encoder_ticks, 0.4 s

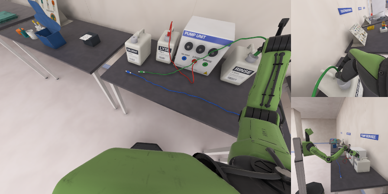R joints 45 43 79 -76 102, 652 -584 244, 81 -11 -57, -16 -99 -3, 0, tips 15 38 123, 16 56 125, 7 44 70, -10 41 62. Torso joints 608. Base. Head 4 58. Camera 119 5 548, 53 4 -85, 7 -100 0
2560,2538,2949,1183,3208,0,15,38,123,16,56,125,7,44,70,-10,41,62,608,0,0,2048,2094,2707

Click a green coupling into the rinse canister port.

2555,2537,2944,1191,3212,0,16,49,120,18,47,121,7,44,65,-10,41,58,607,0,0,2048,2094,2707
